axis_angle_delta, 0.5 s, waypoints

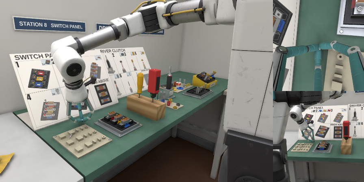R 603 -124 25, 30 -36 -88, -75 48 -45, 0, tips 0 -5 199, 7 3 200, -6 2 200. Camera 32 340 377, 52 -80 -30, -83 -55 4

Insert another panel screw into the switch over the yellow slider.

position: 0.4 0.1 -0.4; rotation: -0.38 -0.88 -0.29 25.0; gripper: 0.0; thumb: 0.0 0.1 0.0; index: -0.5 -0.1 -0.2; middle: 0.5 -0.1 -0.2
